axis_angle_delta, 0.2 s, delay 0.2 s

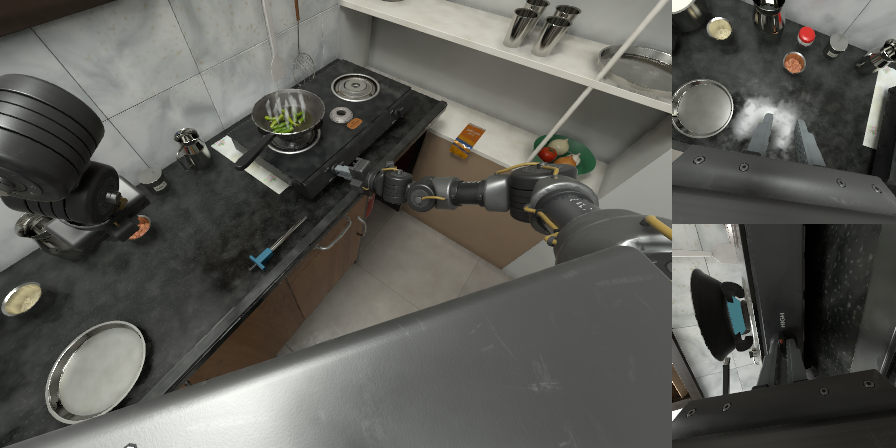R 670 -204 64, 78 52 -33, -18 -32 -93, 9. L 464 277 276, 38 33 -86, 65 -76 0, 31. Base. Head -17 58. Camera 117 -21 681, 51 -15 -85, -29 -96 0

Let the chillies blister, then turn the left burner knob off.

right position: -0.1 0.1 0.1; rotation: -0.42 -0.28 0.86 0.3; gripper: 0.7
left position: 0.0 0.0 0.0
base: 0.0 0.0 0.0
